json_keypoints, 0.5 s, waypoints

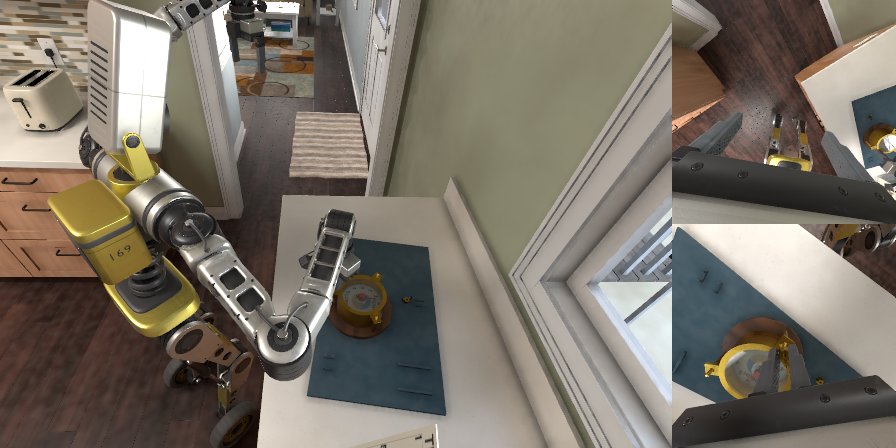R 279 -404 116, 0 0 -100, 4 100 0, 14. L 487 154 465, 0 0 -100, 0 -100 0, 110. Base. Camera -151 -737 846, 56 45 -69, 67 -74 6
{"right": {"points": [279.5, -403.2, 236.2, 278.3, -420.6, 116.3, 279.8, -386.7, 116.1]}, "left": {"points": [486.5, 154.1, 585.3, 486.8, 89.0, 465.3, 486.7, 219.0, 465.2]}, "base": [0.0, 0.0, 0.000]}

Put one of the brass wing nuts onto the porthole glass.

{"right": {"points": [279.3, -402.9, 217.7, 278.4, -416.9, 97.7, 279.6, -390.0, 97.6]}, "left": {"points": [486.6, 154.2, 585.1, 486.8, 89.1, 465.1, 486.7, 219.1, 465.0]}}
